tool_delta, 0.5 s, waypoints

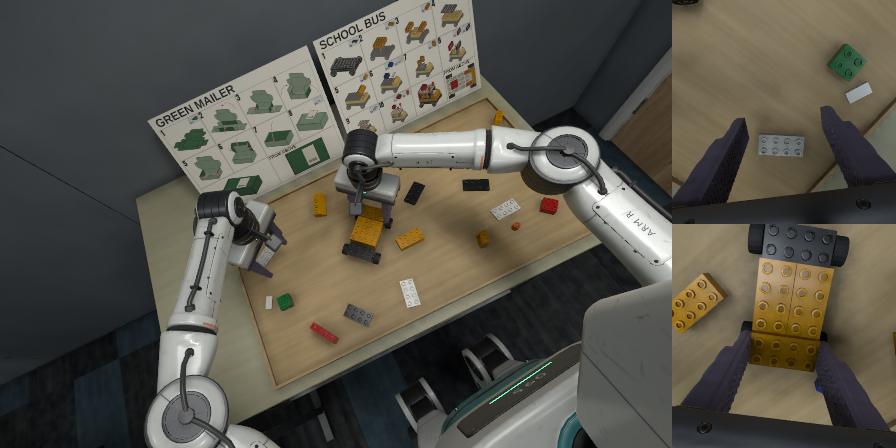R -41 751 356, 0 100 0, -93 0 36, 62. L -274 718 245, 0 100 0, -35 0 -94, 73. Base. Camera 811, -16 90 40, 98 17 0

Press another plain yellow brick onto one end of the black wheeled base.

R501500508500500500490 L500500500500500500500 B500500500
